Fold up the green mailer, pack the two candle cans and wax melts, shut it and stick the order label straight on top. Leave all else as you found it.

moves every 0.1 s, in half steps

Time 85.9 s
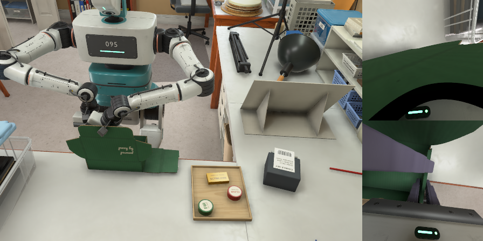C539 R415716467499599485400500506019e344628484 L412701454444583505417444506000e520635476

hold
hold
R498504496502500500481 L510522501
L516500501
L532476500
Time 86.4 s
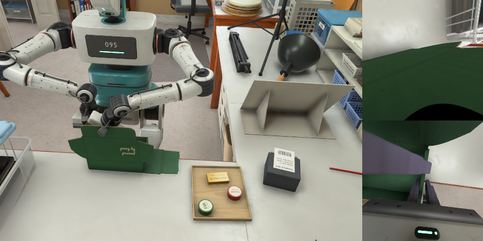C539 R415716466500599486400500506011e343628484 L414700454446584506416446505000e520635476

L552456499
L576462499500500500500e564478530
L595482506500500502500e579488543
L603498513498500504500e588498556
L602504521498500504500
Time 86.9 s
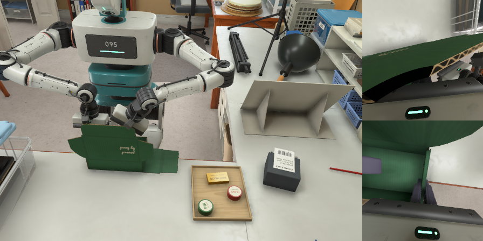C539 R415716466499599486400500506009e344628484 L438694456445583505417445505000e538631486

L600504526498498504500
L600506526498498504500
L598506522500500506500
L593506520502500506500
L591508520502500506500
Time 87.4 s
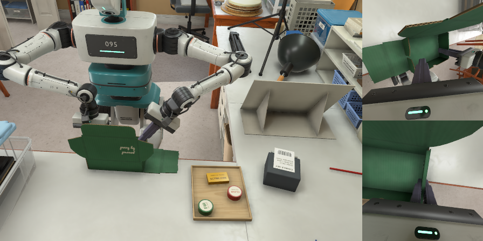C539 R415716466499599486400500506009e343628484 L465695462440580503420440505000e559633508

L591508520500502506500
L591508520500502504500
L589510518502500504500
L583526513502500506500
L575544507500500506500
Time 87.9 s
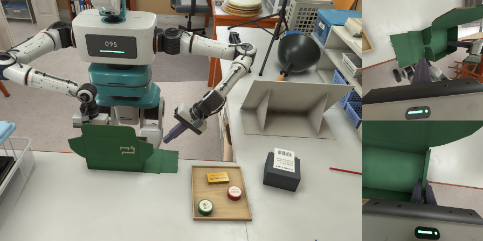C539 R415716466499599486400500506009e343628484 L489700467436577504424436505000e567632527

L570552505500500506500
L569552506500500506500
L565552506500500506500
L552550505500500506500
L526548502500500506500
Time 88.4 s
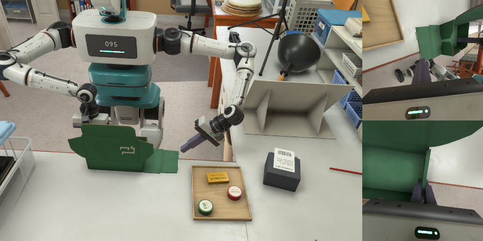C539 R415716466499599486400500506009e343628484 L505714468431572504428431504000e568633532

R500500500 L500546500501500508500
L490546501501500510500e492516472
L490542501501500508500e492512474
L494526498500500504500
hold
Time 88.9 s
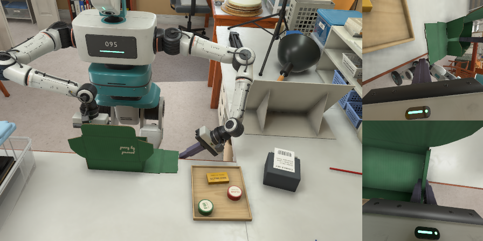C539 R415716466499599486400500506009e344628484 L503723468426567505433426504000e566636526

hold
hold
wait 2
R502498502
R502498504
hold
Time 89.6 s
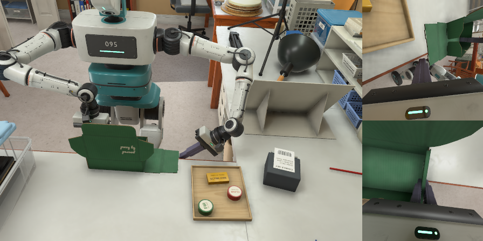C539 R415716467499599486400500506009e344628484 L503723468426567505433426504000e566636526

R500500500
hold
L496500502
L484500507
L473500512500498500500
L475486510
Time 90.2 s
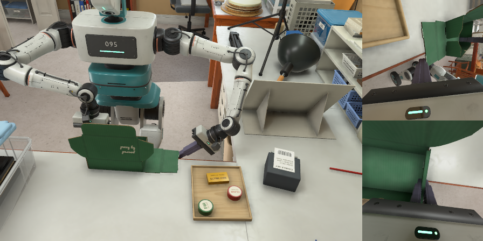C539 R414716467499599486400500506009e344628484 L499723470426567504433426504000e566636527

L480466501
L481454487
L482450475500500500510
L482450471500500498500
L480452475500500494532
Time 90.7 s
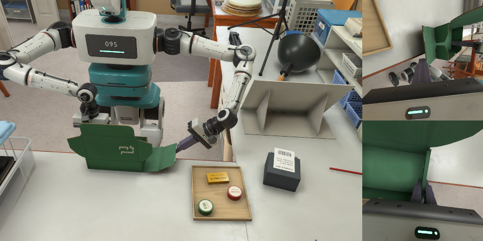C539 R415716467499599486400500507009e344628484 L495711465427568504432427503000e567634528

L479456485499500486500
L480460495499500480540
L476464500498500474538
L470470502498500470527
L460474501498500474500
